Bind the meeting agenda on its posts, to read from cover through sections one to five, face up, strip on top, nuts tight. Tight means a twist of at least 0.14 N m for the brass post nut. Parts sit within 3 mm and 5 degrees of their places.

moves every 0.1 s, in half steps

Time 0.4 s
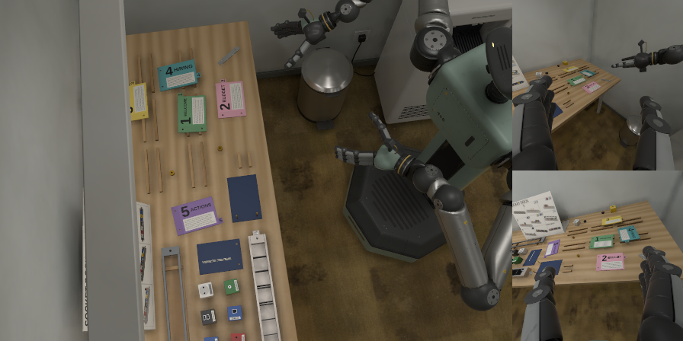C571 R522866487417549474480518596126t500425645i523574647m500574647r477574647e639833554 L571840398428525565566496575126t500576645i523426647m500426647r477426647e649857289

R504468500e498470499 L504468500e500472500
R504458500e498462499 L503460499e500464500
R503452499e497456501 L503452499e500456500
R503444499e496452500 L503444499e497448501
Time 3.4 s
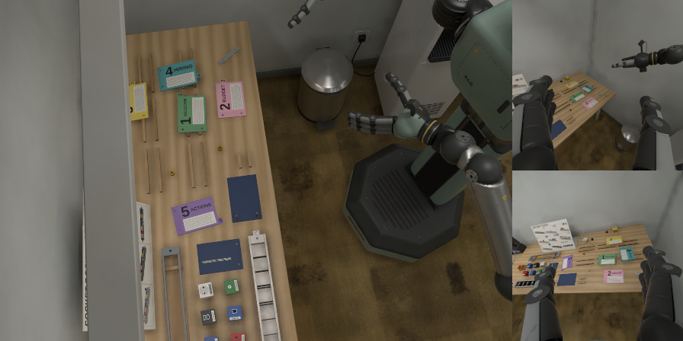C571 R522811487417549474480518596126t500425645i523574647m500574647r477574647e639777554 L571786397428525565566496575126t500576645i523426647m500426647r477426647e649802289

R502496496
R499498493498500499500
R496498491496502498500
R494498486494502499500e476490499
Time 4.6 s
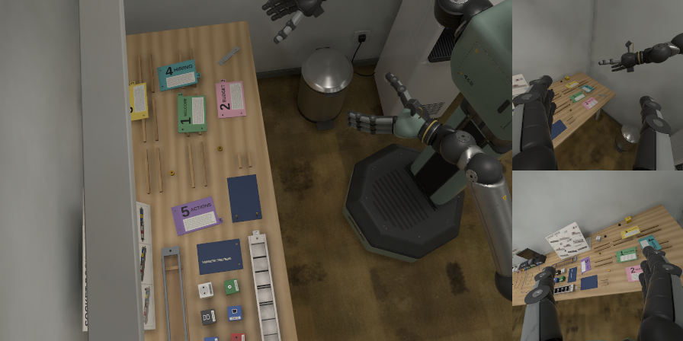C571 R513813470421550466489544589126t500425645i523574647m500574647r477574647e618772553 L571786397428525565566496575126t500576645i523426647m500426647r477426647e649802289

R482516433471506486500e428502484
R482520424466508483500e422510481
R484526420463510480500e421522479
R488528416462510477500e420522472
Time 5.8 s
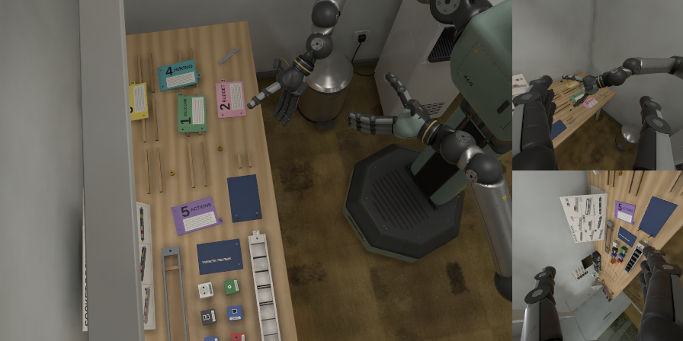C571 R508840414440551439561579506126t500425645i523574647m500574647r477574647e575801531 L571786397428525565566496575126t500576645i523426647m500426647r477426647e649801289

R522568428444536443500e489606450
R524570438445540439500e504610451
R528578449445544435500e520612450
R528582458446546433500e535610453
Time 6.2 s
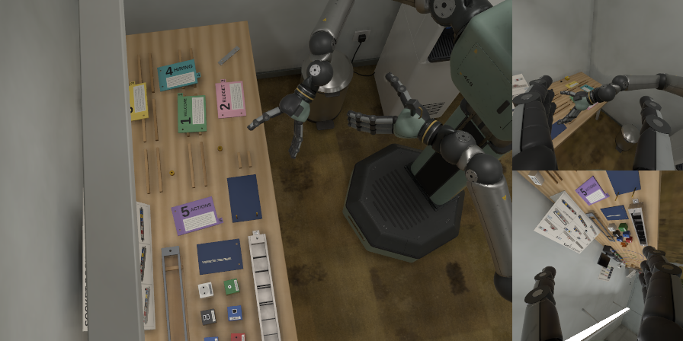C571 R513857400445552435583535457126t500425645i523574647m500574647r477574647e576825521 L571786397428525565566496575126t500576645i523426647m500426647r477426647e649801289

R529588468447552431500e550608453
R530590479448558429500e562602452
R530590488447564427500e575596452
R524584496447570427500e581588449
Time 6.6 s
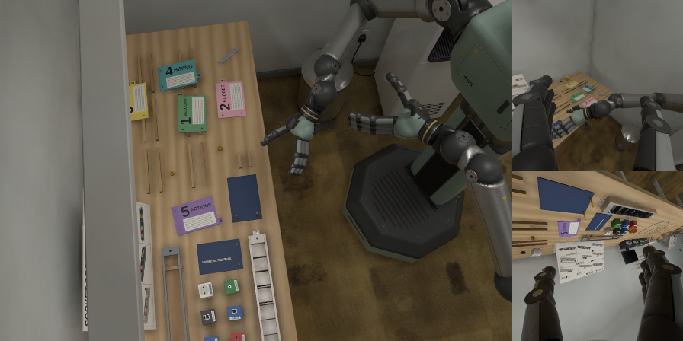C571 R518877396446556437556468424126t500425645i523574647m500574647r477574647e589848511 L571786397428525565567496575126t500576645i523426647m500426647r477426647e649801289

R515568505449574432500e577574449
R510554512448578434500e571562451
R501536516451576442500e562548452
R496526518452576447500e553538452
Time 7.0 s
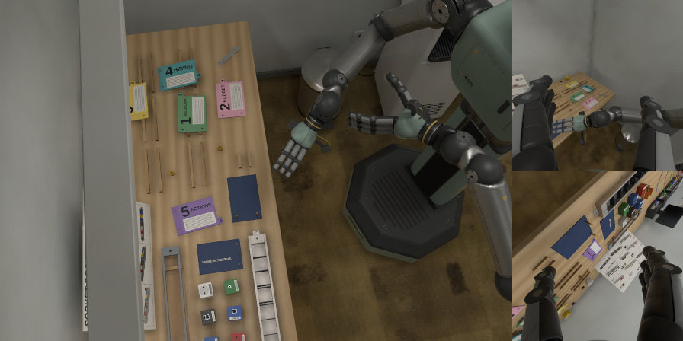C571 R520889398442561446485427433126t500425645i523574647m500574647r477574647e606861501 L571786397428525565566496575126t500576645i523426647m500426647r477426647e649801289

R494520521452578449500e546532452
R493512523454576453500e538526454
R495510524455576455500e535522453
R497508523458572459500e529518456
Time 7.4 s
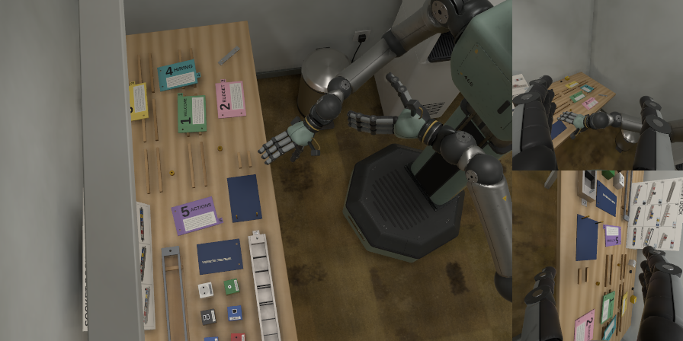C571 R517894404438567459432428487126t500425645i523574647m500574647r477574647e616867491 L571786397428525565567496575126t500576645i523426647m500426647r477426647e649801289

R501508525457570461500e526516457
R504508524458570463500e525514459
R507510521461566465500e522510460
R510510521465562467500e519508462
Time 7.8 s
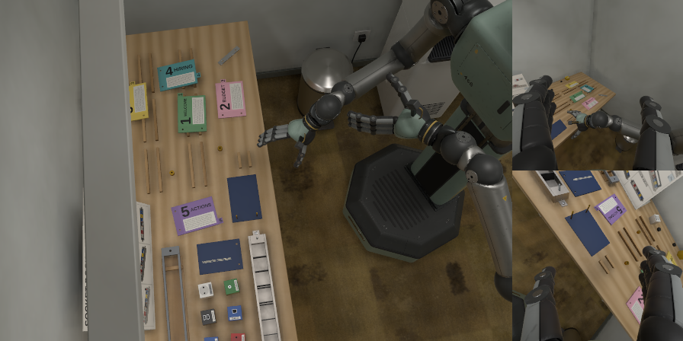C571 R518896410440573469423456547126t500425645i523574647m500574647r477574647e622871481 L571786397428525565566496575126t500576645i523426647m500426647r477426647e649801289

R514512521467560468500e517506466
R518514518469556469500e516506468
R517512515472552471500e512504470
R518512513475550474500
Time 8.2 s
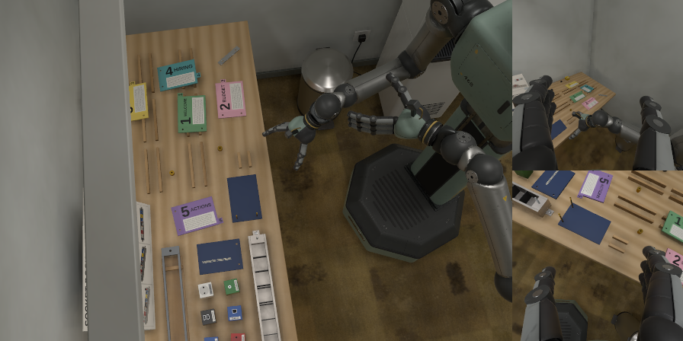C571 R521900414446581475445489583126t500425645i523574647m500574647r477574647e627872474 L571786397428525565566496575126t500576645i523426647m500426647r477426647e649801289

R519512512478546476500
R521512508482540478500e511502479
R521510508483536480500e508500484
R519510507484532483500e507500486
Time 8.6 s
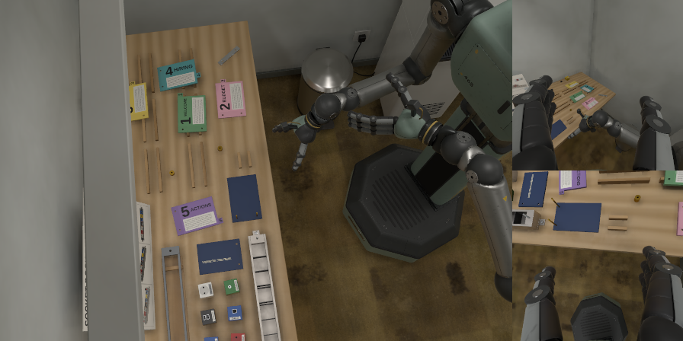C571 R525903416453586479475510596126t500425645i523574647m500574647r477574647e631872469 L571786397428525565566496575126t500576645i523426647m500426647r477426647e649801289

R517508506487528485500
R515506505491522487500
R512504504492518489500
R508502502495514493500
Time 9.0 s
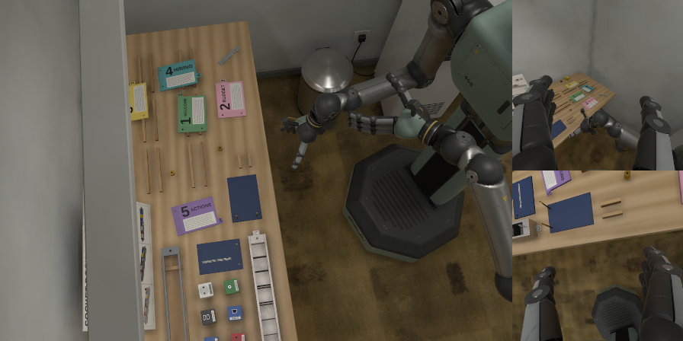C571 R528905417458588479495520598126t500425645i523574647m500574647r477574647e633872465 L571786397428525565566496575126t500576645i523426647m500426647r477426647e649801289

R505502503497508496500
hold
hold
R502498501
hold
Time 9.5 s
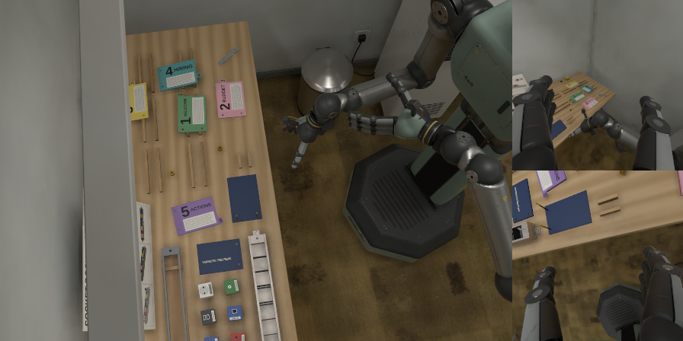C571 R529905417459589480498521598126t500425645i523574647m500574647r477574647e633872465 L571786397428525565566496575126t500576645i523426647m500426647r477426647e649801289

hold
hold
hold
R504496502
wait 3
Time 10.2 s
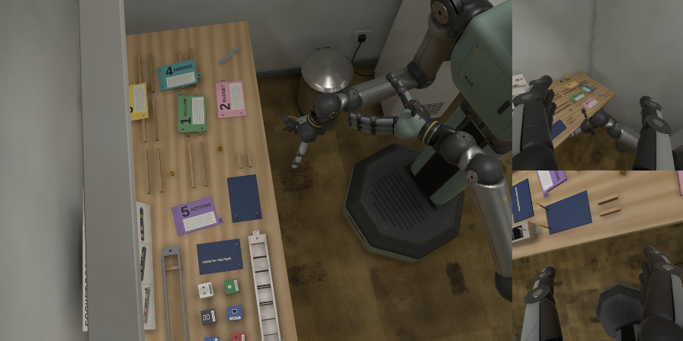C571 R529905417459589480498521598126t500425645i523574647m500574647r477574647e633872466 L571786397428525565566496575126t500576645i523426647m500426647r477426647e649801289

B502498501
B507493505
R499500502498500499500 B516486512
B524480518
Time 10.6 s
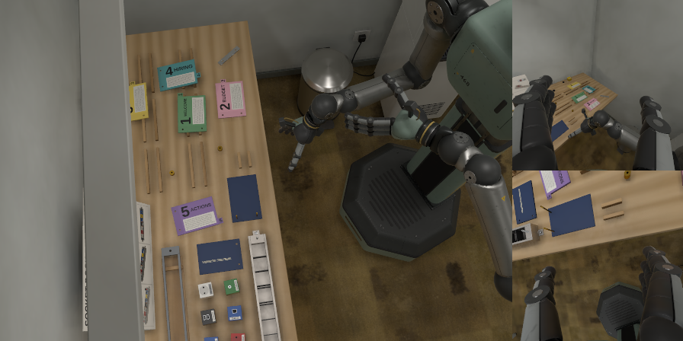C571 R524904415459589478496522597126t500425645i523574647m500574647r477574647e628872465 L568785396427524563565496576126t500576645i523426647m500426647r477426647e647801290

B532473523
B538467527
B542463530
B547460533
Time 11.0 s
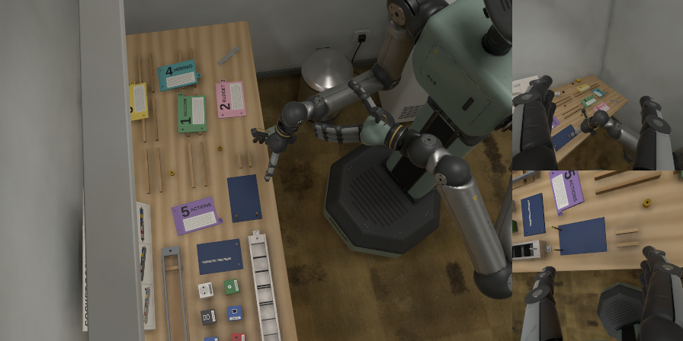C571 R502905406462589475488522597126t500425645i523574647m500574647r477574647e604872464 L546786391422525557558496581126t500576645i523426647m500426647r477426647e637802292

B549459535
B551457537
B549459535
B548460534
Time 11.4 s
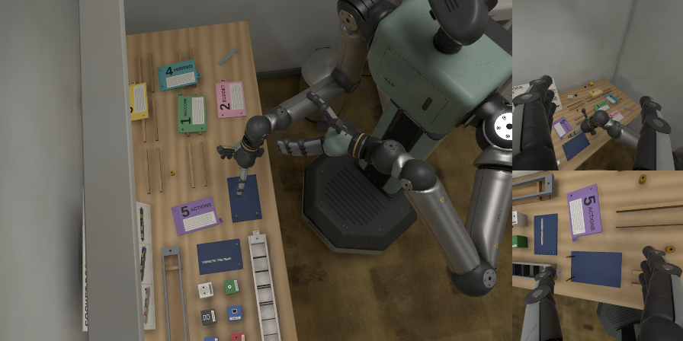C571 R476905392465589471477522595126t500425645i523574647m500574647r477574647e572872461 L522786382416525548549496587126t500576645i523426647m500426647r477426647e624801293

B544463531
B540465529
B533471525
B526478519
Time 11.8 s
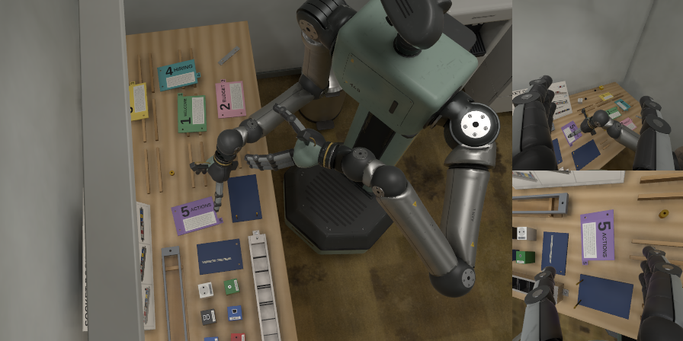C571 R458905380467589468469522593126t500425645i523574647m500574647r477574647e547872456 L504786373412525541541496591126t500576645i523426647m500426647r477426647e613801293

B520483514
B511491508
hold
hold
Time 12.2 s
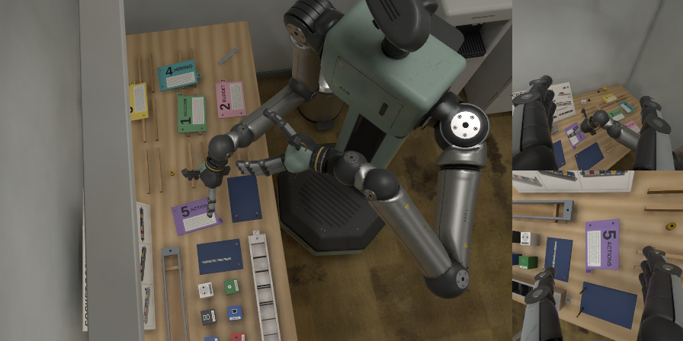C571 R454905376468589467467522592126t500425645i523574647m500574647r477574647e539872454 L501786370411525539539496592126t500576645i523426647m500426647r477426647e609801293

hold
hold
hold
R490512493505500494500t500501500i500499500m500499500r500499500
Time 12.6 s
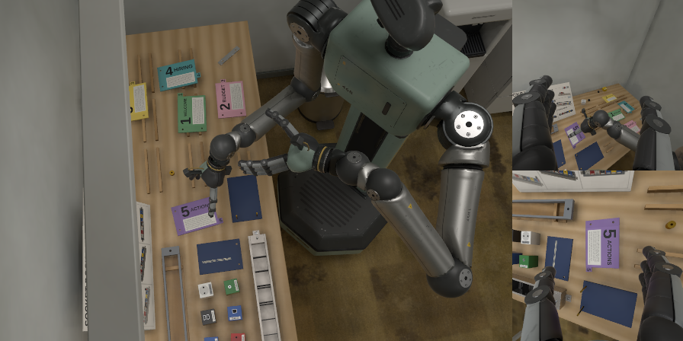C571 R455905376468589468468522592126t500425645i523574647m500574647r477574647e539872454 L501786370411525539539496592126t500576645i523426647m500426647r477426647e610801293

R485520486511500487500t500504500i500496500m500496500r500496500
R484520483513500487500t500505500i500495500m500495500r500495500
R485522481513498487500t500504500i500496500m500496500r500496500
R485522481513498487500t500503500i500496500m500496500r500496500
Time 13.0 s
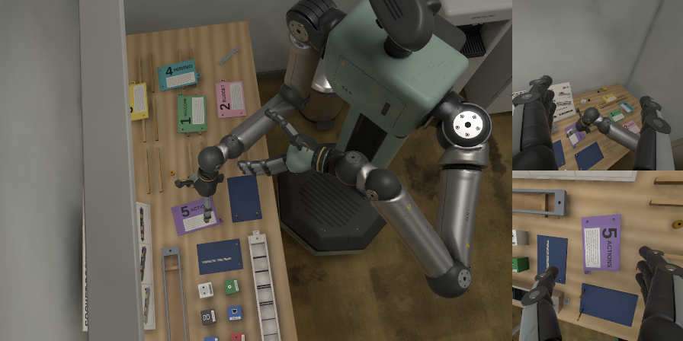C571 R451911372478595477469516594121t500430645i523568647m500568647r477568647e530871446 L501786370411525539539496592126t500576645i523426647m500426647r477426647e609801293

R484522483513500487500t500503500i500496500m500496500r500496500
R484522483513500487500t500503500i500496500m500496500r500496500
R484524483513500487500t500503500i500496500m500496500r500496500
R484524483513498487500t500503499i500496499m500496499r500496499
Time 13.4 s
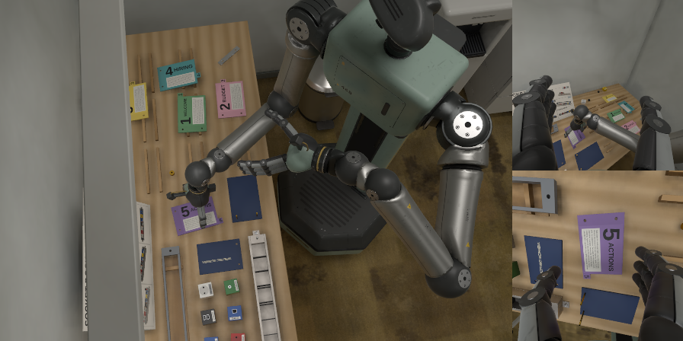C571 R447917368488598487471509595112t500433646i523563647m500563647r477563647e521869438 L501786370411525539539496592126t500576645i523426647m500426647r477426647e609801293

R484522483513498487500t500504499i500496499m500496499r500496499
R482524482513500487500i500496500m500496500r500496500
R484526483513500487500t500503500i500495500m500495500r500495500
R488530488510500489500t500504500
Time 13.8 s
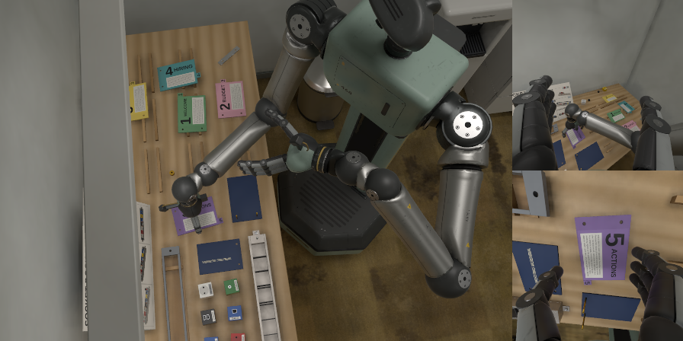C571 R444923364499600497471502596102t500437645i523557647m500557647r477557647e511863428 L501786370411525539539496592126t500576645i523426647m500426647r477426647e609801293

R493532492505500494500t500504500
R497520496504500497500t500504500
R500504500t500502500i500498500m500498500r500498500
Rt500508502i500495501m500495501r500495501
